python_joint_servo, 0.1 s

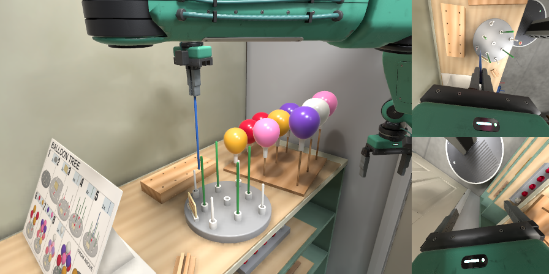R joints -36 -5 -28 137 -21 -105 45, 202 -99 121, 0 0 -100, 50 87 0, 110. L joints 98 71 -95 113 -86 91 -36, 509 388 403, 0 0 -100, -98 -19 0, 6. Torso joints 883. Base. Camera -136 722 569, 80 -45 -39, -51 -86 -5
right.servo_j([-0.621, -0.093, -0.494, 2.387, -0.364, -1.835, 0.792])
right.gripper.move(0.110)
left.servo_j([1.715, 1.233, -1.663, 1.974, -1.509, 1.590, -0.637])
left.gripper.move(0.006)
torso.move(0.883)
base.move(0.000, 0.000, 0.000)

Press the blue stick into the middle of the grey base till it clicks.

left.servo_j([1.679, 1.257, -1.693, 2.088, -1.545, 1.532, -0.549])
left.gripper.move(0.000)
